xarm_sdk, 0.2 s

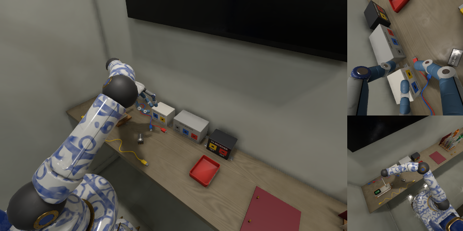R 584 135 193, 26 -57 -78, -34 70 -63, 40, tips 0 -28 147, 24 14 146, -24 14 146. Base. Camera 127 -352 705, 61 45 -65, 62 -79 2
arm.set_servo_cartesian([584.1, 135.2, 193.3, -141.0, -0.5, -154.5])
arm.set_gripper_position(237)
arm.move_thumb(0.0, -28.0, 146.7)
arm.move_index(24.1, 13.5, 146.3)
arm.move_middle(-24.2, 13.5, 146.3)
base.move(0.0, 0.0, 0.0)

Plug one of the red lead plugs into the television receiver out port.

arm.set_servo_cartesian([591.0, 139.1, 170.1, -141.0, -0.5, -154.5])
arm.set_gripper_position(239)
arm.move_thumb(0.0, -28.0, 146.9)
arm.move_index(24.4, 13.6, 146.4)
arm.move_middle(-24.4, 13.6, 146.4)
base.move(-0.2, 0.1, 0.0)
